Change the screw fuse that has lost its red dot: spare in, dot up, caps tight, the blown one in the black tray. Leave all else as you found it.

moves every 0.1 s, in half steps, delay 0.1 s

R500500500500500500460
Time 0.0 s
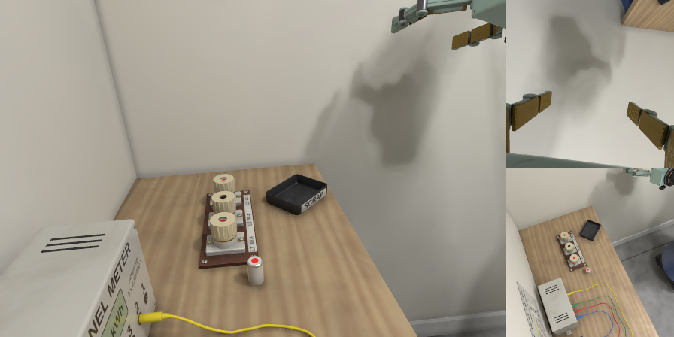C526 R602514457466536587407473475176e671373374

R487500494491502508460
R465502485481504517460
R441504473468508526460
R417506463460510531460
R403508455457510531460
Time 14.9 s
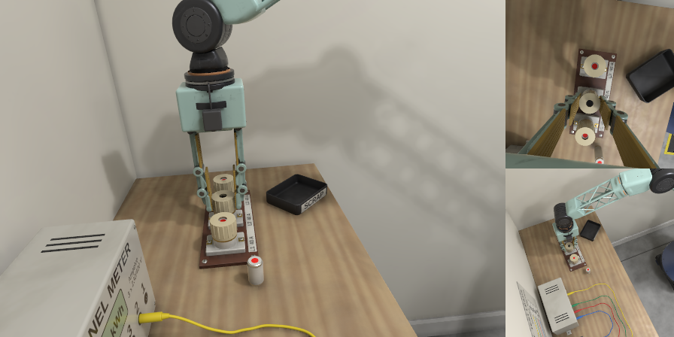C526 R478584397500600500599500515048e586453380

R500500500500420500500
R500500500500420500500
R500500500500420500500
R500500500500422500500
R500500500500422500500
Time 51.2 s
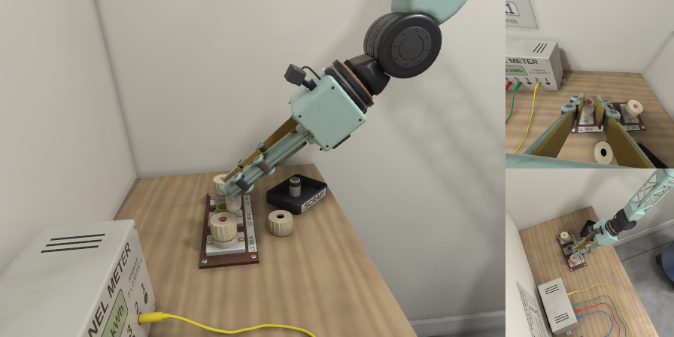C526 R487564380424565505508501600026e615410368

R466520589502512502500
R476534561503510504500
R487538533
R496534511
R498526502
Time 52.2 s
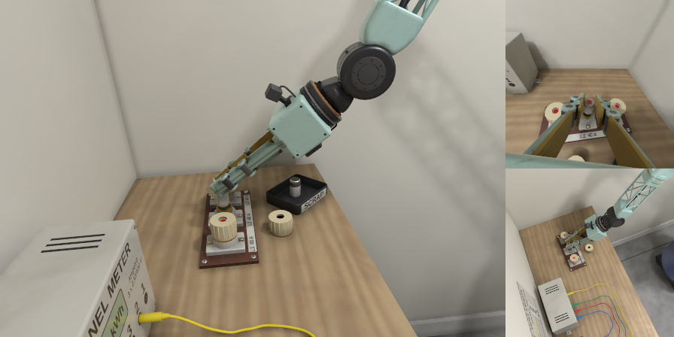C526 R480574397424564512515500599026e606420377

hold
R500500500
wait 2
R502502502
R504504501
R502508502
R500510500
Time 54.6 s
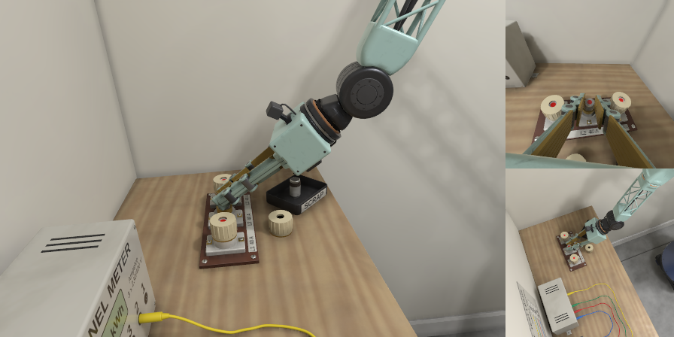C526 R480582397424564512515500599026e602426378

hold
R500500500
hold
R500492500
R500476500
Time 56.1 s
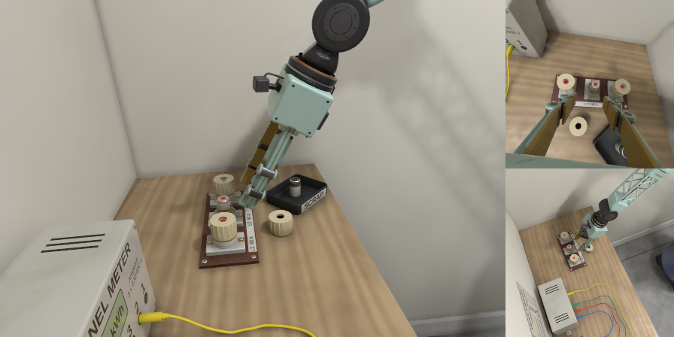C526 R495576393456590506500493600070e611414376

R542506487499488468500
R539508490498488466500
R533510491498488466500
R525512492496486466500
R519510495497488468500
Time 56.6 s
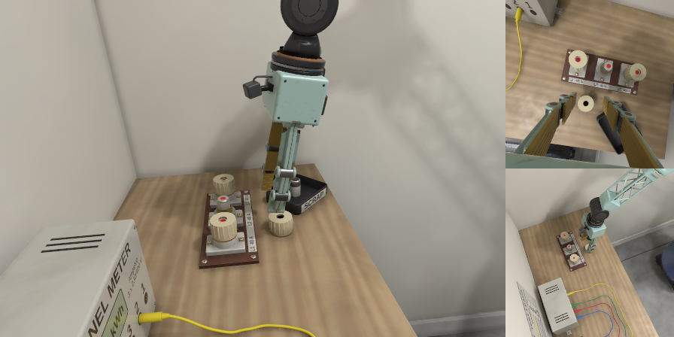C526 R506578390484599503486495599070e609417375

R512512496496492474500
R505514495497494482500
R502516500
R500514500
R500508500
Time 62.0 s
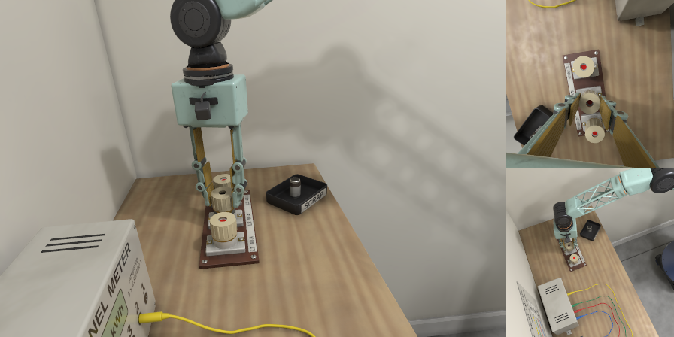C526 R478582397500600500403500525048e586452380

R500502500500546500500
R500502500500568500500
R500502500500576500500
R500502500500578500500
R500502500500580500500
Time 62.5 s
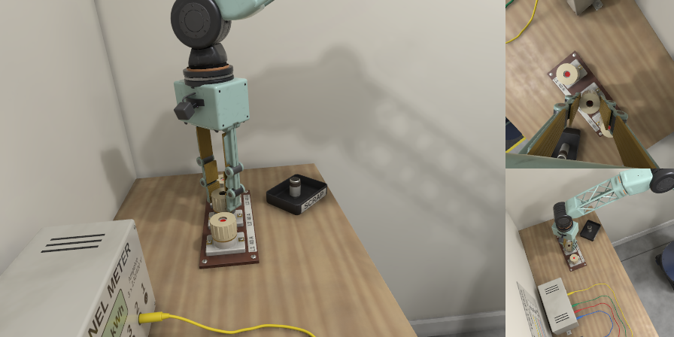C526 R478582397500600500430500572048e586452380

R500502500500578500500
R500502500500578500500
R500502500500578500500
R500502500500578500500
R500502500500578500500
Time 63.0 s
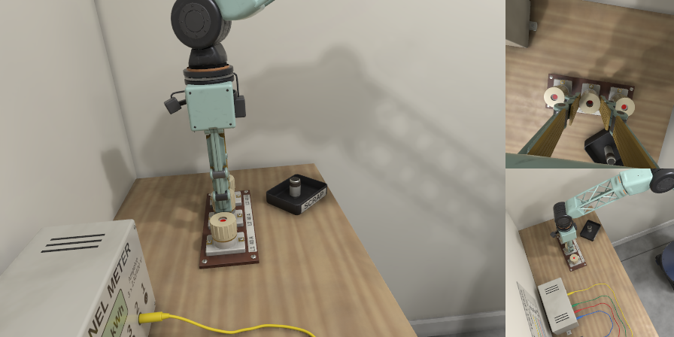C526 R478582397500600500499500600048e586452380

R500502500500578500500
R500502500500578500500
R500502500500578500500
R500502500500580500500
R500502500500580500500
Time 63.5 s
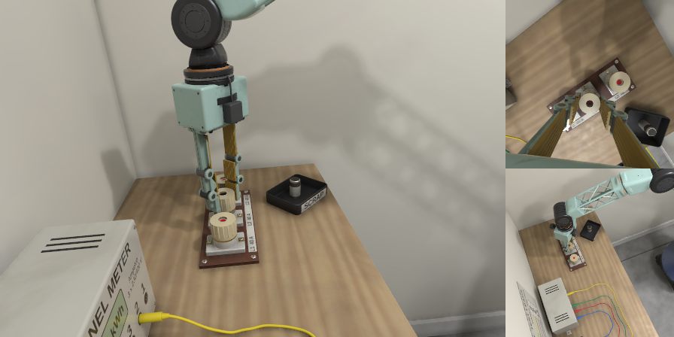C526 R478582397500600500568500574048e586452381

R500502500500578500500
R500502500500578500500
R500502498500578500500
R500502498500578500500
R500502500500578500500
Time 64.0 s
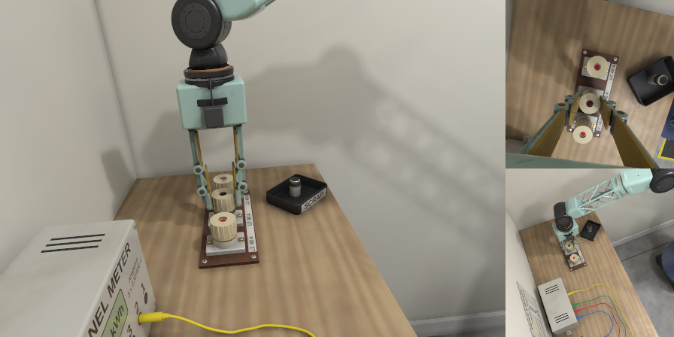C526 R478583397500600500600500507048e586452380

R500502500500578500500
R500502500500578500500
R500502498500580500500
R500502498500580500500
R500502498500578500500
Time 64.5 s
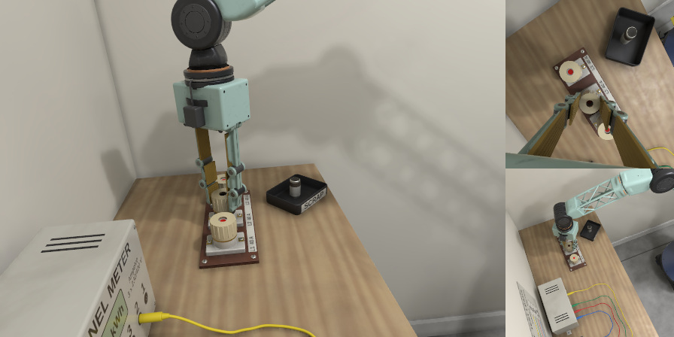C526 R478583397500600500577500436048e586452380

R500502500500578500500
R500502500500578500500
R500502500500578500500
R500502498500564500500
R500502498500532500500
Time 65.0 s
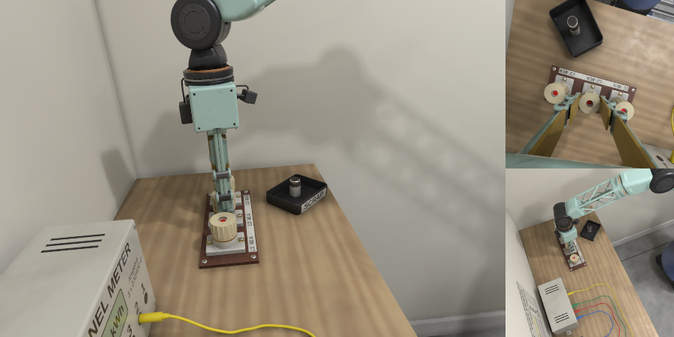C526 R478583397500600500514500401048e586453380

hold
hold
R500500500500500500500
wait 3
R500500500500500500511
hold
hold
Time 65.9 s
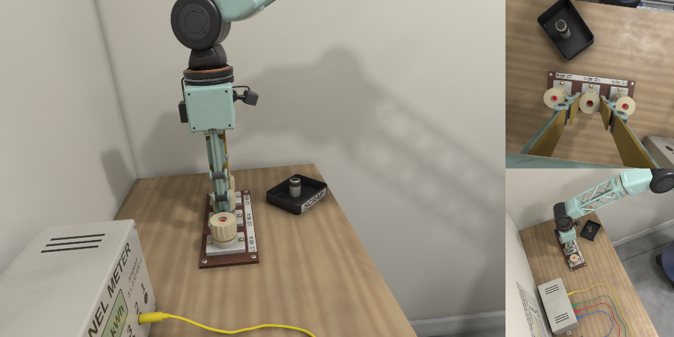C526 R478583397500600500505500400051e586453380

hold
R500500500500498500500
R500500500500476500500
R500502500500444500500
R500502498500428500500
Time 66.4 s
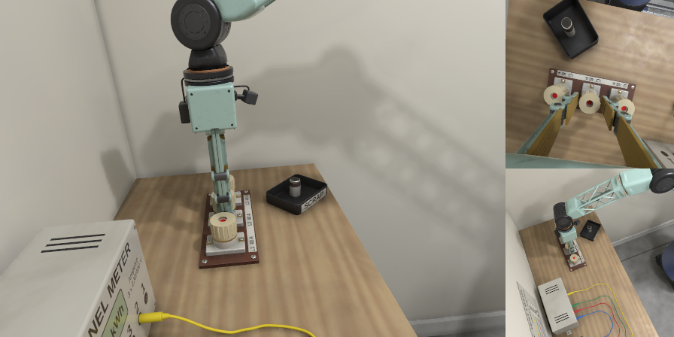C526 R478583397500600500519500402059e586453380

R500500498500422500500
R500500500500422500500
R500500500500422500500
R500500500500420500500
R500500500500420500500
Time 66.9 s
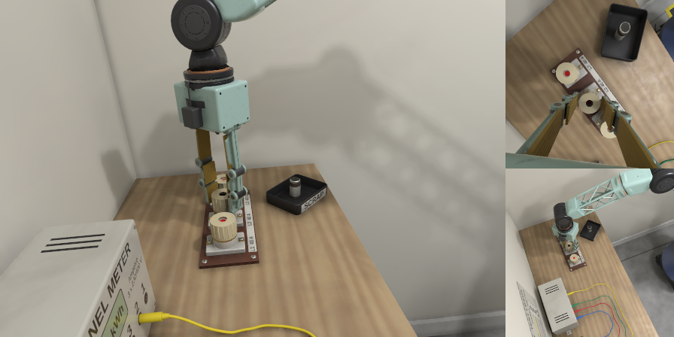C526 R478583397500600500581500441059e586453380

R500500500500422500500
R500500500500422500500
R500498500500422500500
R500500500500420500500
R500502500500420500500
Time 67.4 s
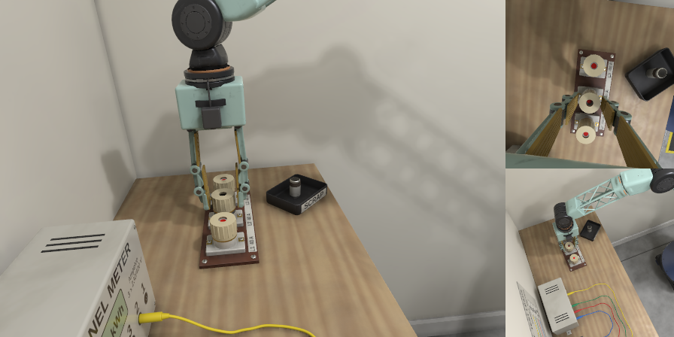C526 R478583397500600500599500513059e586452380

R500500500500422498500
R500498500500422498500
R500500500500422500500
R500500500500422500500
R500500500500422500500
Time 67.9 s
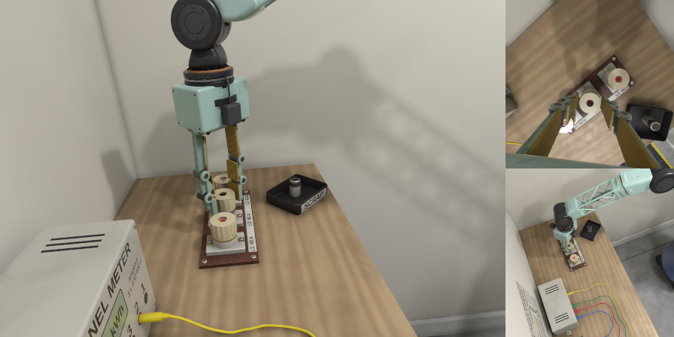C526 R478583397500600500563500578059e586453380

R500502500500420500500
R500500500500420500500
R498500500500422500500
R500500500500422500500
R500500500500422500500
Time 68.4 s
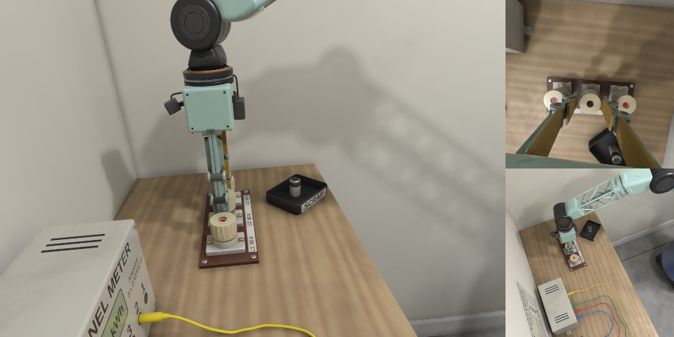C526 R478583397500600500492500600059e586453380

R500500500500422500500
R500500500500420500500
R500500500500420500500
R500500500500422500500
R500502500500422500500
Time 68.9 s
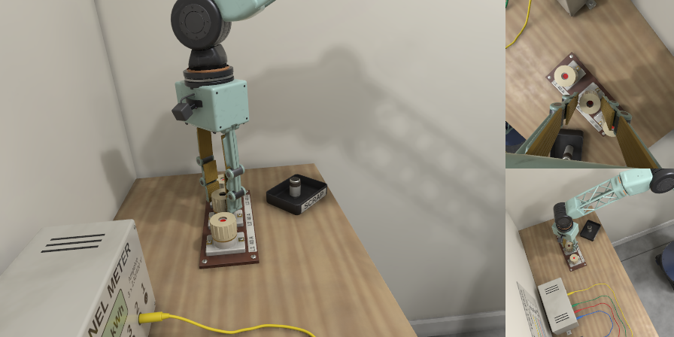C526 R478583397500600500425500566059e586453380

R500500500500422500500
R500498500500420500500
R500500500500420500500
R500500500500422500500
R500500500500422500500
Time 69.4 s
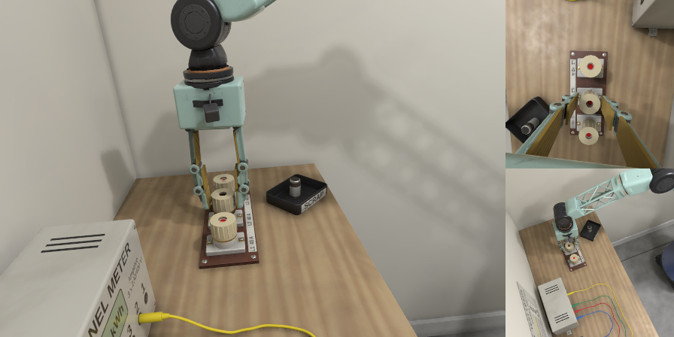C526 R478583397500600500401500488059e586453380

R500500500500422500500
R500500500500422500500
R500500500500440500500
R500500500500472500500
hold
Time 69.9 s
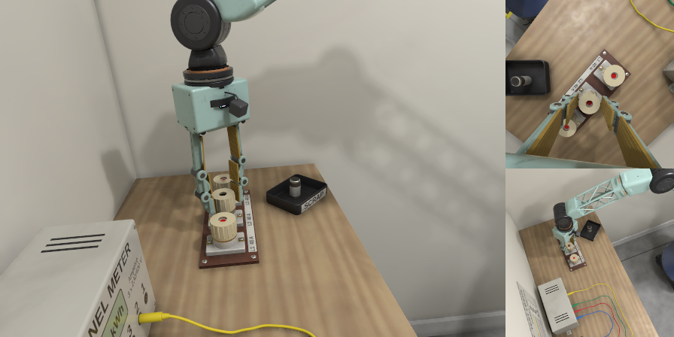C526 R478583397500600500423500436059e586453380

R500500500500500500500
R500500500500500500476
hold
hold
hold
hold
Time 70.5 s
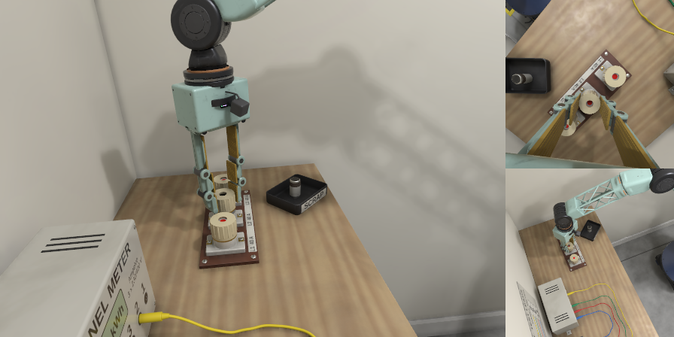C526 R478583397500600500423500436048e586453380

hold
R500500500500518500500
R500500500500550500500
R500500500500574500500
R500500500500580500500
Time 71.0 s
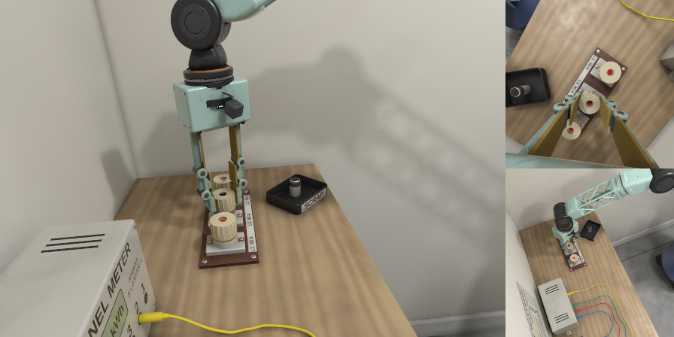C526 R478583397500600500407500464048e586453380

R500500500500578500500
R500500500500578500500
R500500500500580500500
R500500500500580500500
R500500500500578500500
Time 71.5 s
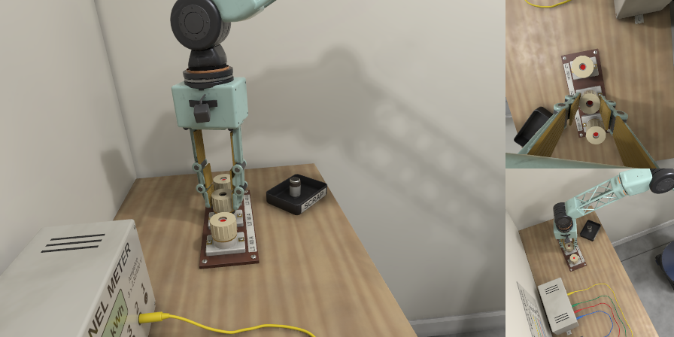C526 R478583397500600500405500532048e586453380

R500500500500578500500
R500500500500580500500
R500500500500580500500
R500500500500578500500
R500500500500578500500
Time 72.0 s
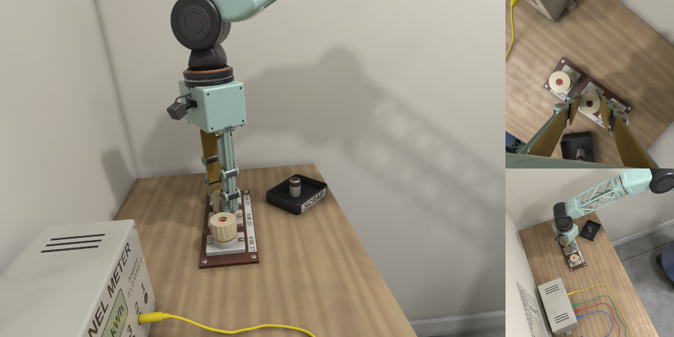C526 R478583397500600500453500588048e586453381

R502500500500580500500
R502500498500580500500
R502500498500578500500
R500500498500578500500
R500500500500580500500
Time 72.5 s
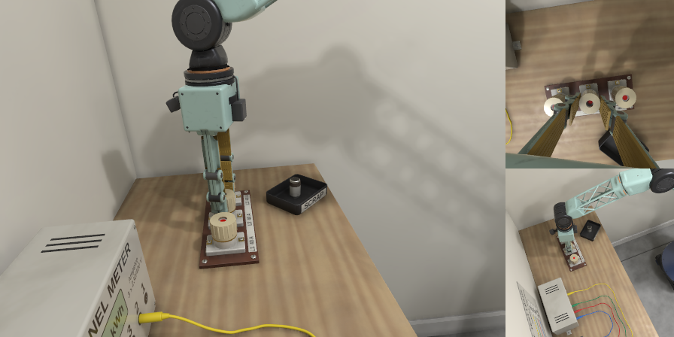C526 R478583397500600500527500596048e586453381

R500500498500578500500
R500500498500578500500
R500500498500580500500
R500500498500580500500
R500500498500578500500
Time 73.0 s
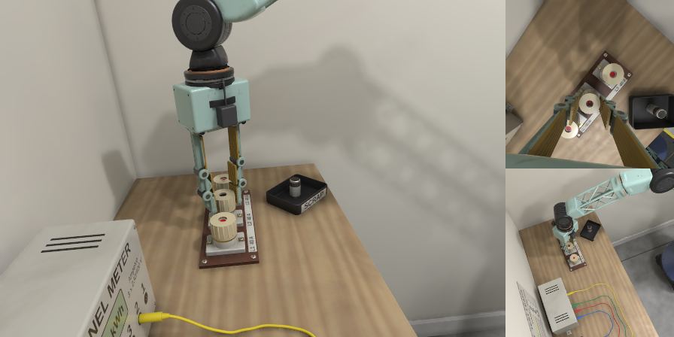C526 R478583397500600500586500551048e586453380

R500500498500578500500
R500500498500580500500
R500500498500580500500
R500500498498578500500
R500500498498578500500
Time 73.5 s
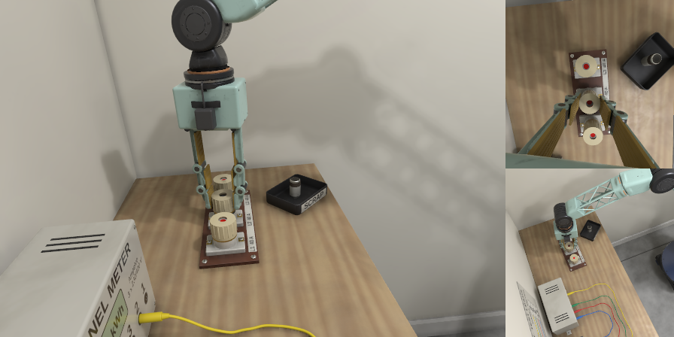C526 R478583397500600500595500470048e586453380

R500500498500578500500
R500500498500580500500
R500500498498580500500
R500500498498578500500
R500500498500578500500
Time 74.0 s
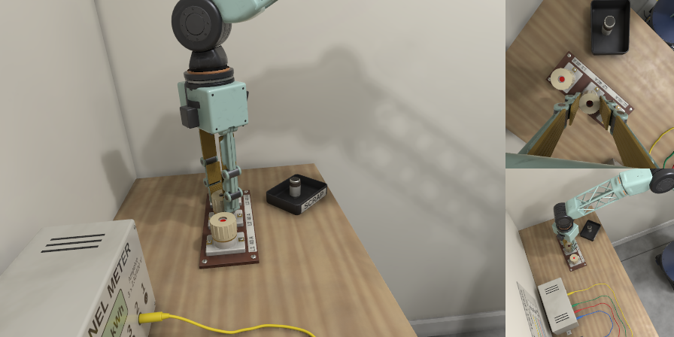C526 R478583397500600500555500416048e586453380

R500500498500580500500
R500500498500564500500
R500500498500532500500
hold
hold
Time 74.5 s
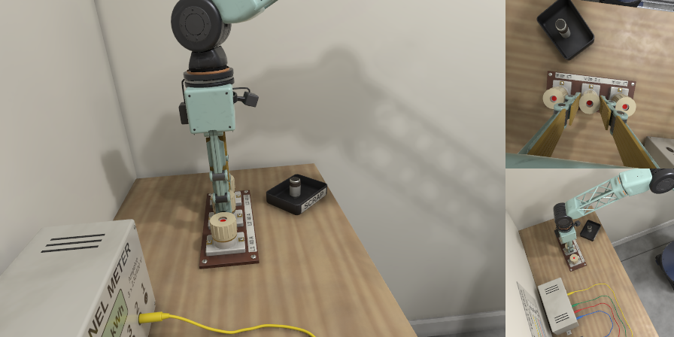C526 R478583397500600500505500400048e586453380

R500500498500498500511
hold
hold
hold
R500500502500496500500
R500500502500470500500
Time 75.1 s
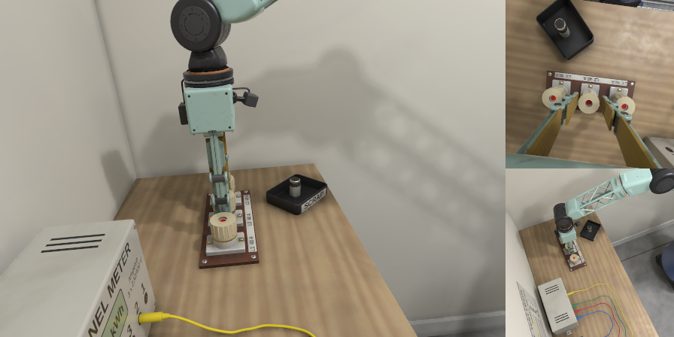C526 R478583397500600500506500400059e586453380

R500500500500438500500
R500500500500422500500
R500500500500420500500
R500500500500420500500
R500500500500422500500
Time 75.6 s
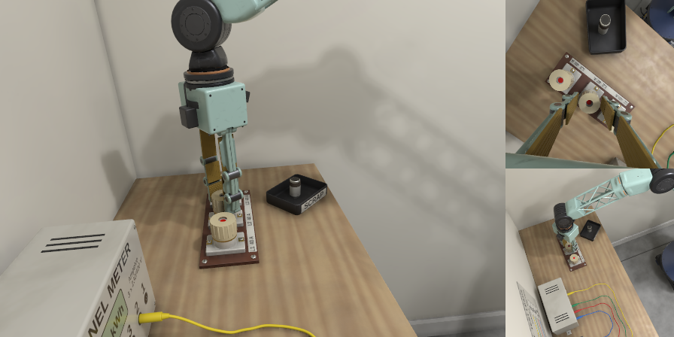C526 R478583397500600500563500422059e586453380

R500500500500422500500
R500500500500420500500
R500500500500422500500
R500500500500422500500
R500500500500420498500
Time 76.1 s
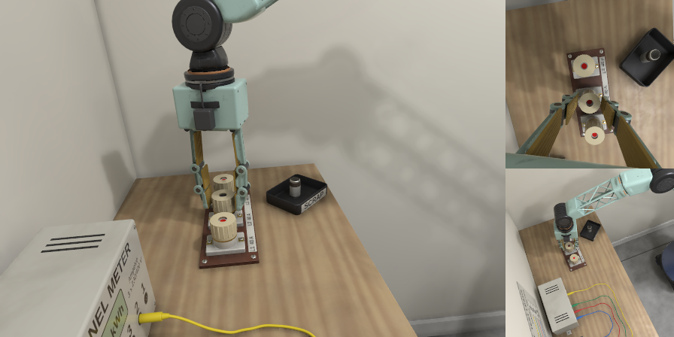C526 R478584397500600500599500487059e586452380

R500500500500422498500
R500502500500422500500
R500500500500422500500
R500498500500420500500
R500500500500420500500
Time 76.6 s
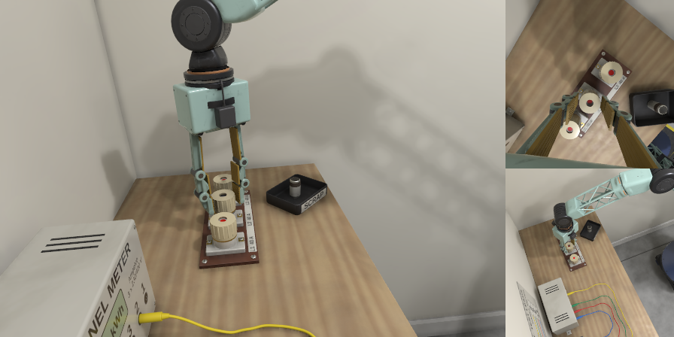C526 R478583397500600500581500559059e586453380

R500500500500422500500
R500500500500422500500
R500502500500422500500
R500500500500422500500
R500500500500420500500
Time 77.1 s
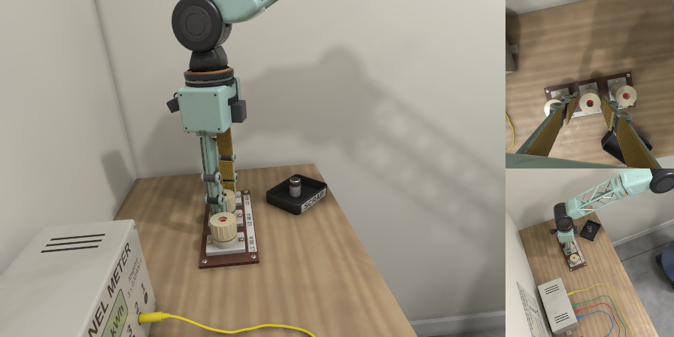C526 R478584397500600500510500599059e586453380

R500500500500420500500
R500500500500422500500
R500500500500422500500
R500500500500422500500
R500500500500422500500
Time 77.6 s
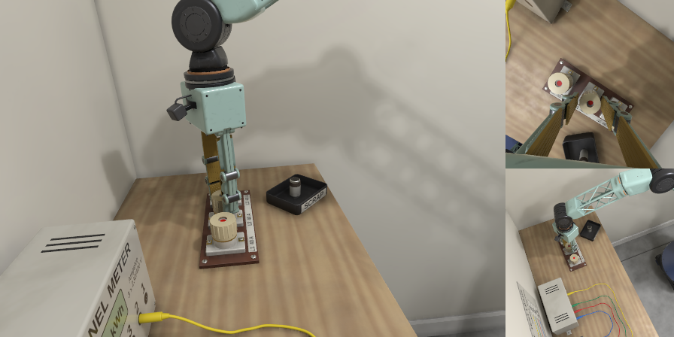C526 R478583397500600500445500583059e586453380

R500500500500420500500
R500500500500420500500
R500500500500422500500
R500500500500422500500
R500500500500422500500
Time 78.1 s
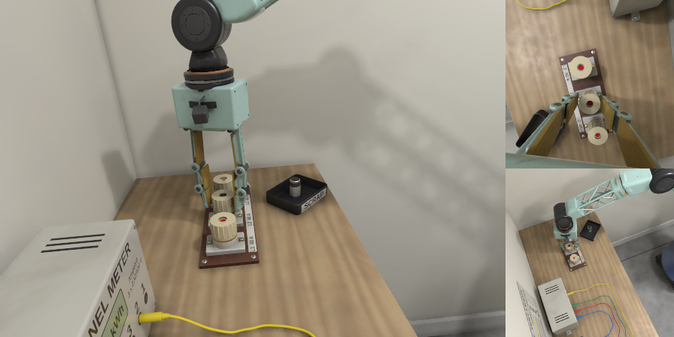C526 R478584397500600500402500522059e586453380

R500500500500422500500
R500502500500422500500
R500500500500420500500
R500498500500422500500
R500500500500448500500
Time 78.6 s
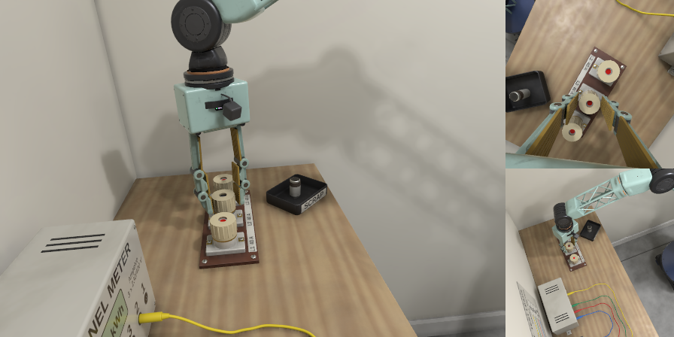C526 R478584397500600500414500448059e586453380

hold
hold
R500500500500500500476
hold
hold
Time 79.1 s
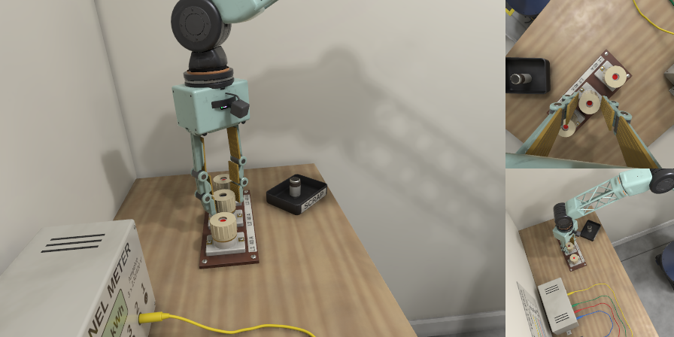C526 R478584397500600500424500435057e586453380

hold
R500500500500504500500
R500500500500528500500
R500500500500560500500
R500500500500576500500
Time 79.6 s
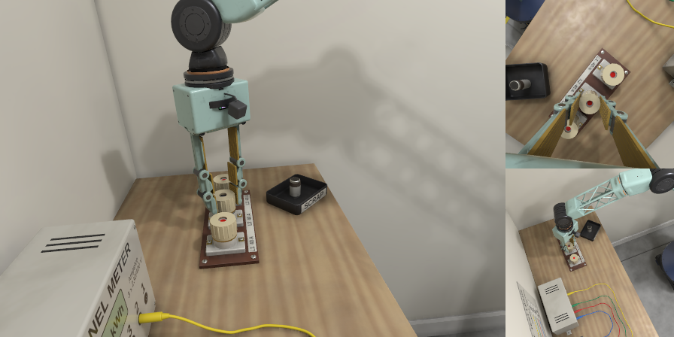C526 R478584397500600500411500455047e586453380

R500500500500580500500
R500500500500580500500
R500500500500578500500
R500500500500578500500
R500500500500578500500
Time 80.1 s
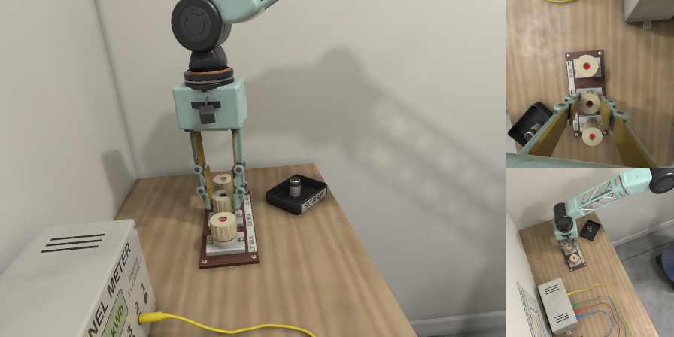C526 R478584397500600500402500521047e586453380

R500500500500580500500
R500500500500580500500
R500500500500578500500
R500500500500578500500
R502500500500580500500
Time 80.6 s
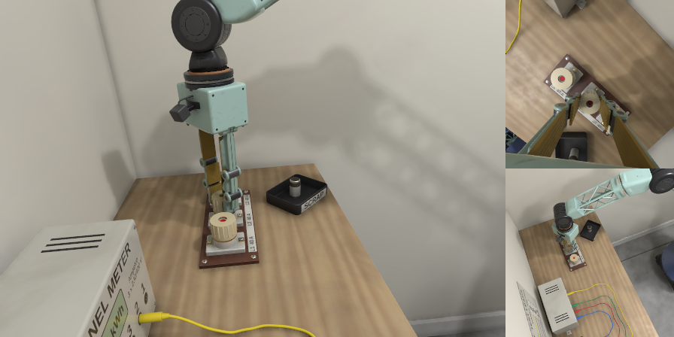C526 R478584397500600500444500583047e586453381

R502500500500580500500
R502500500500578500500
R502500500500578500500
R502500500500580500500
R502500498500580500500
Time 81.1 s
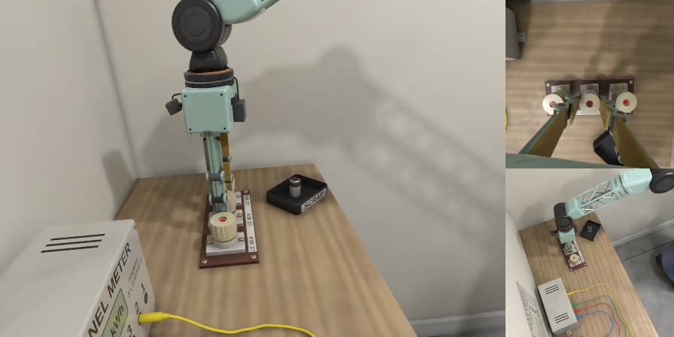C526 R478584397500600500524500597047e586453381

R502500498500578500500
R502500498500578500500
R502500498500578500500
R502500498500580500500
R502500498500580500500
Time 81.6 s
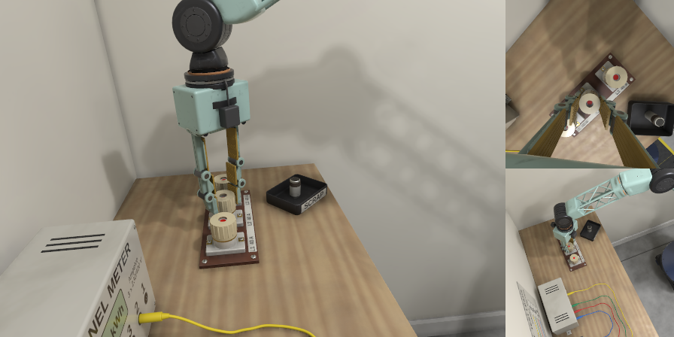C526 R478584397500600500580500560047e586453381

R500500498500578500500
R500500498500578500500
R500500498500580500500
R500500498500580500500
R500500498500578500500
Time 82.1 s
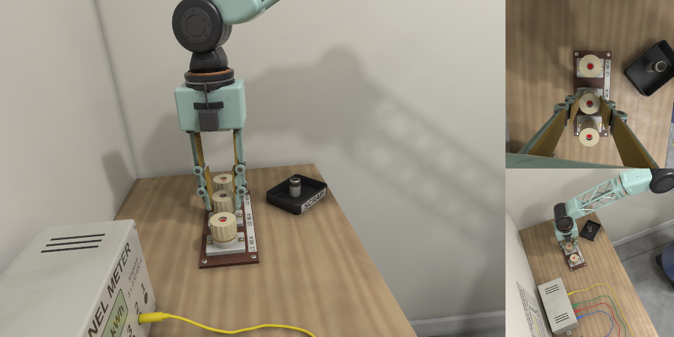C526 R478584397500600500599500487047e586453380

R500500498500578500500
R500500498500578500500
R500500498500580500500
R500500498500580500500
R500500498500578500500
